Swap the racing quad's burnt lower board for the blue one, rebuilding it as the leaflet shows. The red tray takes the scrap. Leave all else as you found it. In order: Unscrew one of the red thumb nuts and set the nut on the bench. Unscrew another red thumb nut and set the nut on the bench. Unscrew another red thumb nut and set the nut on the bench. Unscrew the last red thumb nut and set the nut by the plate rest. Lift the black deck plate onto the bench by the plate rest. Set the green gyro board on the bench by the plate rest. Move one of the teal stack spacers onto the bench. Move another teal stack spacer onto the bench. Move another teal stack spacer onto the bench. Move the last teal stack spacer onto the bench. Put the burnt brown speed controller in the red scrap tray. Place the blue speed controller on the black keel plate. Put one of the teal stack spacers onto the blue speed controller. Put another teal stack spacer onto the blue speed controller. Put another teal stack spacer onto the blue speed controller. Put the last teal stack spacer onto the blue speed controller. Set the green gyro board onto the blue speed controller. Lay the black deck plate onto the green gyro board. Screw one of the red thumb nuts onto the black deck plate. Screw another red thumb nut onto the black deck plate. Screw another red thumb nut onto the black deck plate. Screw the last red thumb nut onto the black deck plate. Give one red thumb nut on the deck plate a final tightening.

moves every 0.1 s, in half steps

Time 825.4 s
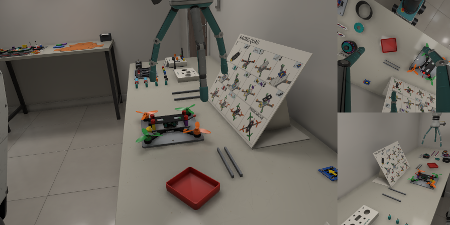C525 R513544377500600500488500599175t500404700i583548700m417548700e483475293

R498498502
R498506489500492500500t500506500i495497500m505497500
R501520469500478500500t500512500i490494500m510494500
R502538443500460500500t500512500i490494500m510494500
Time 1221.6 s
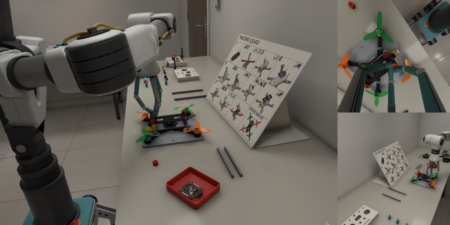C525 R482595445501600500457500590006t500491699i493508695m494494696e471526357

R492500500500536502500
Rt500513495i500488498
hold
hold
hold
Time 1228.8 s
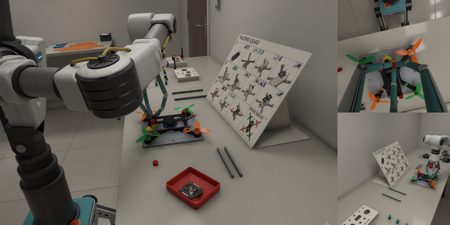C525 R481595444500600500559500581010t500489699i510506699m490506699e473537358

R498498502500562500500
R496498501500568500500e497496495
R497496503500568500500
R497496503500570498500i487496495m509492496
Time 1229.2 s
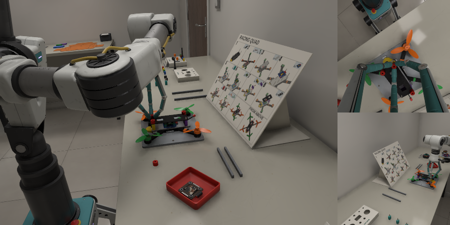C525 R481595444500600500585500553010t500489699i511504699m491507699e473536357

R498498502500570498500
R498498502500570500500i487499496m508490496
R498498500500570500500
R498498502500570500500i486501496m507487496e497494495
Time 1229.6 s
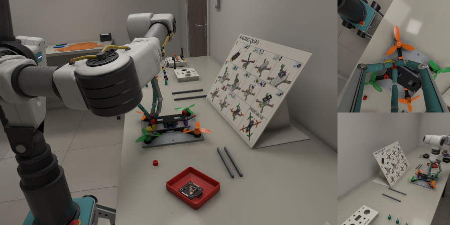C525 R481595444500600500599500515009t500490699i511502699m492509699e473536357

R498496502500568500500i485502496m507485495
R498498502500496500500t500509497i483502495m508483495
Ri483504495m508481494
Rm507481494
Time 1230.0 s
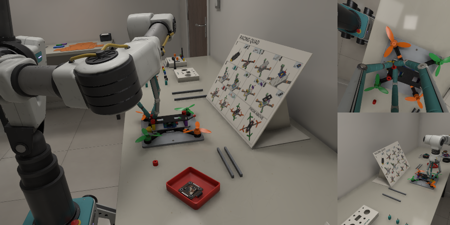C525 R481595445500600500600500503009t500490699i510501698m492509699e473536357

Ri484505495
hold
Rt500508497i487503496m507485495
Rt500503499i494501499m503494498
Rt500499500i500500501m499500500
Rt500499500i501501500m499500500
Rt500498500i501501500m498500500
Rt500498500i501502499m498500500
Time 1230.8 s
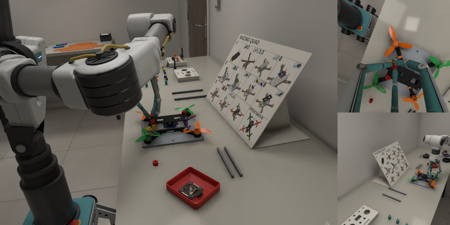C525 R481595444500600500600500506013t500488699i513502699m490510699e473536357

Rt500496500i503503500m496501500
Rt500496500i503506500m496500500
Rt500496500
Rm498499500
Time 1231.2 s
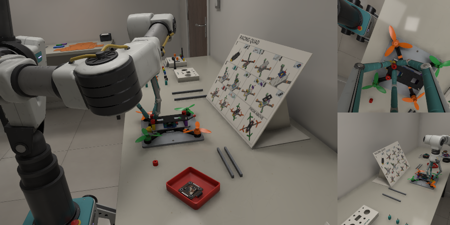C525 R481595444500600500600500506022t500483699i516508699m486510699e473536357

hold
hold
R499472494500514500500t500500501i500501501
R500452482500534500500
R503448449500572500500
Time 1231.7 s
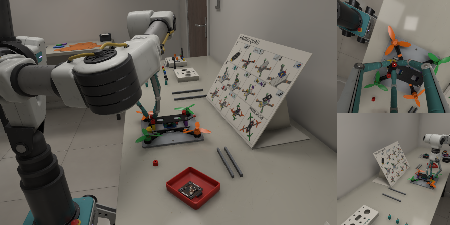C525 R481592443500600500600500499024t500482700i516509700m485509699e472534356

R504466417500604500500
R507488393500626500500
R507502383500634500500
R507508383500638500500e421506403
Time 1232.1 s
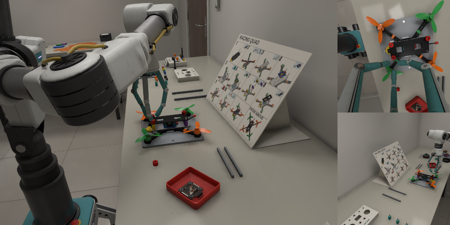C525 R482589427500600501578500437023t500482700i516509700m485509699e463533342

R507510383500638500500e416506408
R507510385500638500500e412506413
R509512385500638500500e411508421
R508520389500636500500
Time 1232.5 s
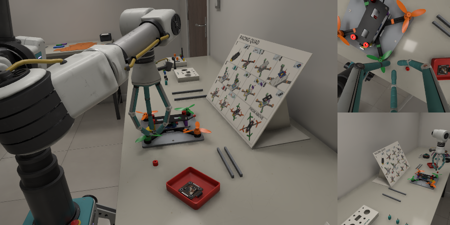C525 R484591407500600501507501400023t500482700i516509700m485509699e449534327

R508532399498630500500
R504546427498604500500
R503552460498574500500
R499538485500540500500
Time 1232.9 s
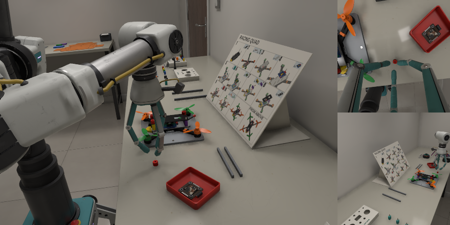C525 R485598393500600500445500416023t500482700i516509700m485509699e438537319

R498518498500518500500
hold
hold
hold
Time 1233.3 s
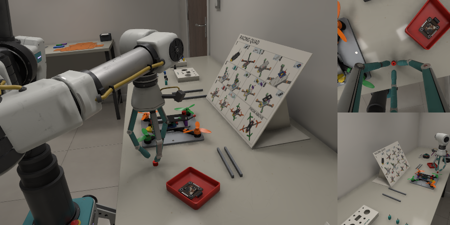C525 R485601392500600500438500421023t500482700i516509700m485509699e437538318

R499512504
R499524504
R499532504
R498528502
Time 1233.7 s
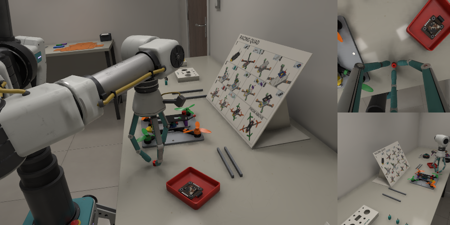C525 R486605392500600500439500421023t500482700i516509700m485509699e437539319

R498518502
hold
hold
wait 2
Rt500506500i495497500m504497500
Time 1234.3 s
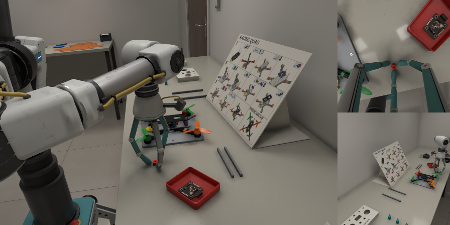C525 R486607392500600500439500421023t500482700i516509700m485509699e437540318

hold
Rt500506500i495497500m504497500
Rt500506500i495497500m504498500
Rt500502500i495497500m504497500
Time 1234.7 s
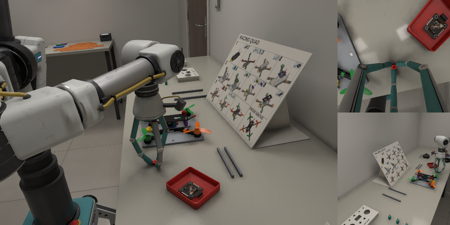C525 R486607392500600500439500421012t500489700i511506700m489507700e437540318

Rt500503498i496498498m504498498
Rt500507497i491495496m509494496
Rt500510496i489494495m511494495
hold
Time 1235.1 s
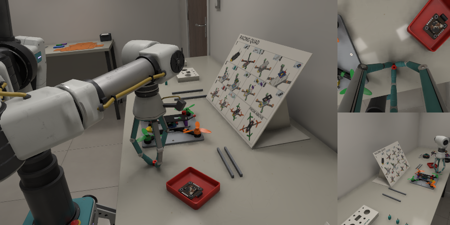C525 R486607392500600500439500421010t500490699i510506700m489506699e437540318

Rt500508497
hold
Rm510493496
hold
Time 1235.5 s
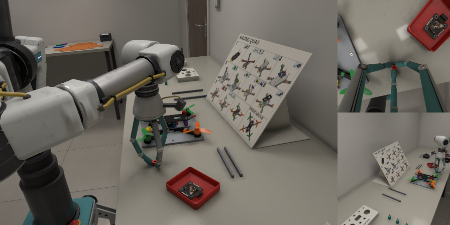C525 R486607392500600500439500421009t500491699i510506700m489507699e437540318

hold
R498476502498498500500
R499454504498490500500
R502432511500454500500e509478506
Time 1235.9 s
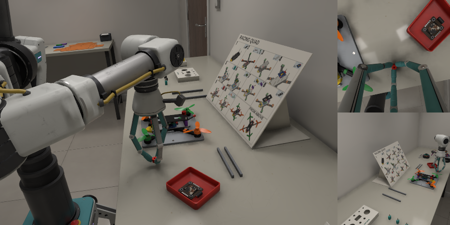C525 R486602392500600500442500419009t500491699i510506699m489507699e437539319

R506424520500416500500e518474512
R518434539500386500500
R530450560498374500500
R537468576498370502500
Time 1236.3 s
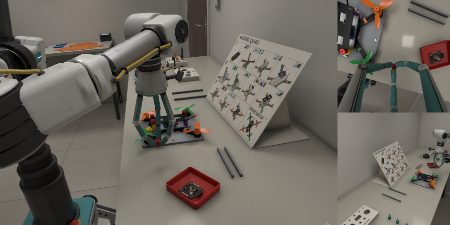C525 R489592399500600500502500400009t500491699i510506699m489507699e443535323

R539480582498370502500
R539486584500370500500t500507498i489495496m511493496e568494562
R541488585500370500500e564492563
R541488585500370498500e559490566
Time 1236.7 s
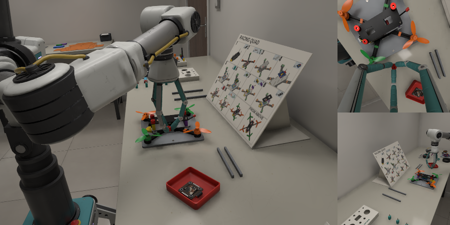C525 R497590413500600500571500430010t500490699i509506699m489506699e456534334

R541488585500370500500
R541488585500370500500
R541488583500370500500
R541494583500370498500
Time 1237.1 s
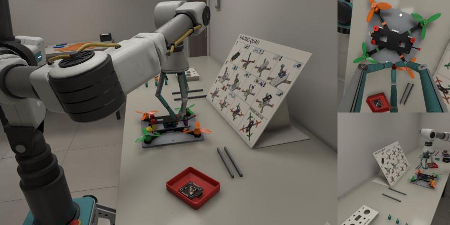C525 R504588427500600500600500499010t500490699i509506699m489506699e467533347

R538498580500374498500
R529512564500400498500
R521522545500432500500
R509522523500464500500
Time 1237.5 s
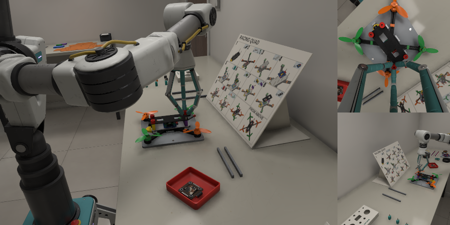C525 R509591437500600500586500552010t500490699i509506699m489506699e473534358

hold
R499502504500496498500
R498498502
hold
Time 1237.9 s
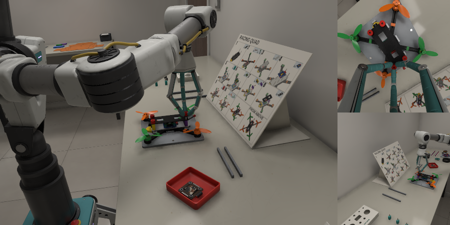C525 R510592438500600500584500555010t500490699i509506699m489506699e473535359

hold
R496498501500498500500
R494502501500492500500m512494495
R494504501500490500500
R496506499
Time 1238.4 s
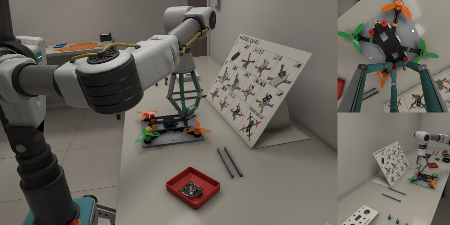C525 R509593438500600500581500558009t500490699i510506700m489507699e473535358

R498508502
R498508502
R498508502
R498508502
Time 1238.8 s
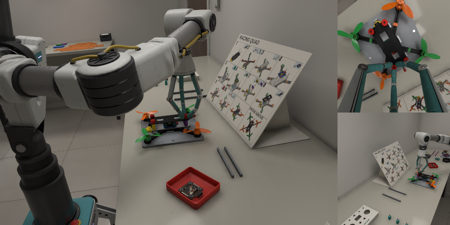C525 R509594438500600500581500559009t500491699i510506699m489507699e473536358

R498506502
R498504502
hold
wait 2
R497500503500550502500e500496500
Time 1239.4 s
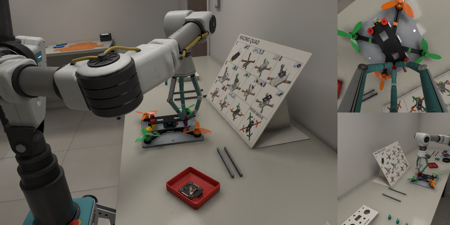C525 R509595438500600500581500559009t500491699i509506699m489507699e473537358

R497498503500598500500i488495495m512492495
R499498504500636500500
R499498504500648500500
R499500504500652500500
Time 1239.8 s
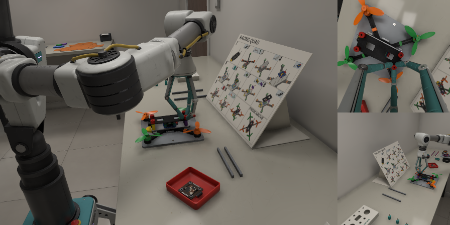C525 R509595438500600500600500497009t500491699i509506699m489507699e473536358

R499498504500652500500
R500498502500652500500e500496500
R500498502500650498500
R500498500500650498500
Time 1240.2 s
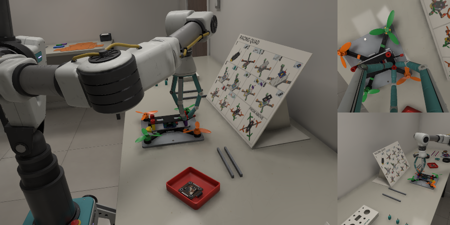C525 R510595438500600500560500420009t500491699i509506699m489507699e473535359

R500500500500652498500
R500500500500652500500
R500498500500652500500
R498498500500650500500e498494498
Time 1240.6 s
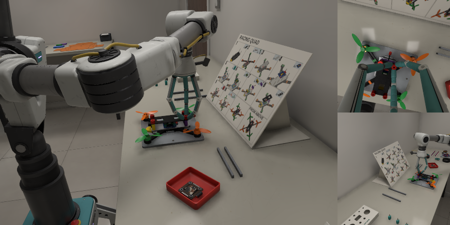C525 R510595438500600500476500403009t500490699i509506699m489506699e473535359

R498498498500652500500
R498498498500652498500
R498498500500652498500
R496498499500650498500
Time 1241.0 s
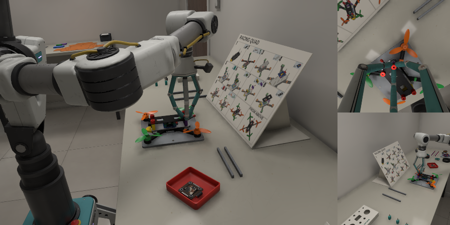C525 R510595438500600500409500458009t500490699i509505699m489506699e473534358

R496498499500650500500t499507498m513493495
R496498499500652500500t499507498i489496497
R496498499500652500500e498494498
R496498501500652500500
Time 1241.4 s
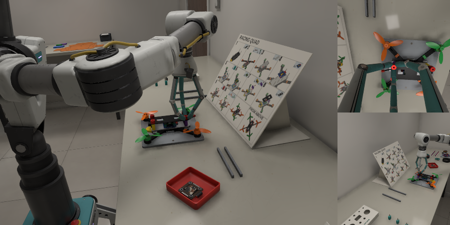C525 R510595437500600500410500544009t500490699i509505699m489506699e473534358

R496498501500650500500
R494500501500650500500
R494500501500644500500
R496500501500602500500
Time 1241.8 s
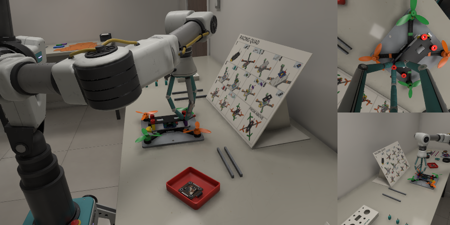C525 R510595437500600500476500597009t500490699i509506699m489507699e473533357

R496500501500554500500
R498498502500518500500
hold
hold
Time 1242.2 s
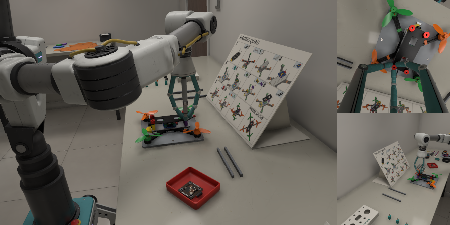C525 R510595437500600500500500600009t500491699i509506700m489507699e473533357

hold
Rt500503499i494498498m507496498
Rt500501500i499500500m500500501
Rt500499500i501500500m499500500
Rt500498500i501501500m499501500
R498500502t500497500i502501500m499501499
Rt500497500i502501500m498501500
Rt500495500i504502500m496502500
